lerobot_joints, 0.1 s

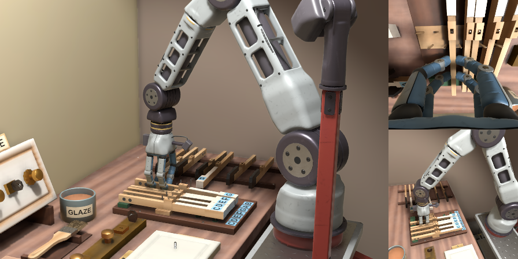R joints 18 27 120 1 31 -109, 744 -145 60, 2 0 -100, -1 100 0, 5, tips 19 -11 146, 18 10 146, -18 11 146, -18 -11 146. Torso joints 370. Camera 11 1376 708, 37 -89 -28, -92 -39 1
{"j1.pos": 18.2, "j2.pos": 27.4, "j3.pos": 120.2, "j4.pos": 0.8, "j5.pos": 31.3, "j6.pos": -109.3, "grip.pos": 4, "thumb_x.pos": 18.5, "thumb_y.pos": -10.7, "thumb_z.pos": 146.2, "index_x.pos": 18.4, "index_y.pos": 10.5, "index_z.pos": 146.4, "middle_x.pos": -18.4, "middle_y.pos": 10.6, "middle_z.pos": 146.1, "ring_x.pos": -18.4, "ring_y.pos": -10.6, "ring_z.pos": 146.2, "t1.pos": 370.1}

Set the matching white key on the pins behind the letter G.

{"j1.pos": 18.2, "j2.pos": 27.4, "j3.pos": 120.2, "j4.pos": 0.7, "j5.pos": 31.3, "j6.pos": -109.3, "grip.pos": 0, "thumb_x.pos": 18.5, "thumb_y.pos": -10.2, "thumb_z.pos": 145.7, "index_x.pos": 18.4, "index_y.pos": 9.5, "index_z.pos": 145.9, "middle_x.pos": -18.4, "middle_y.pos": 9.6, "middle_z.pos": 145.6, "ring_x.pos": -18.4, "ring_y.pos": -9.7, "ring_z.pos": 145.8, "t1.pos": 370.1}
